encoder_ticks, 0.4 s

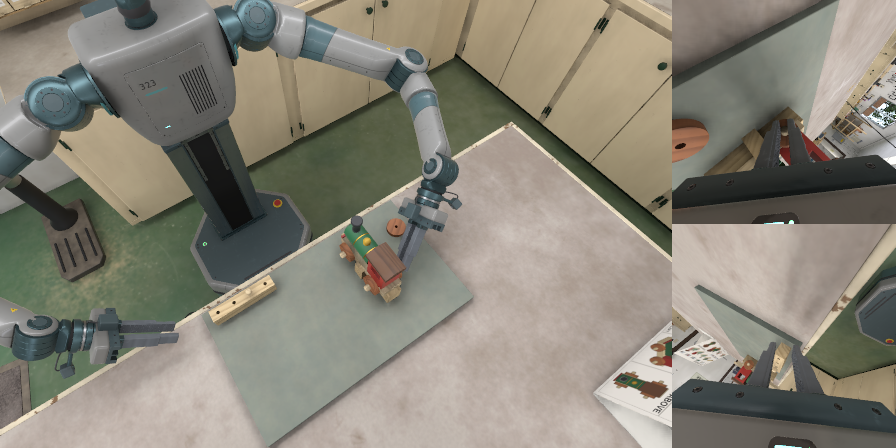R joints 46 77 -63 111 -63 42 90, 536 -308 76, 27 72 -64, -91 -2 -41, 30. L joints 49 55 -56 90 106 -43 -93, 706 263 68, 42 -71 -56, 81 2 58, 14. Torso joints 803. Base. Camera 937 -65 1008, -40 24 -88, 55 83 -3
2570,2919,1329,3311,1333,2525,3066,30,2607,2679,1407,3071,3258,1553,986,14,803,0,0,2048

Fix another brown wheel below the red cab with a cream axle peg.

2570,2919,1329,3312,1333,2525,3067,30,2608,2678,1406,3072,3257,1554,988,24,803,0,0,2048
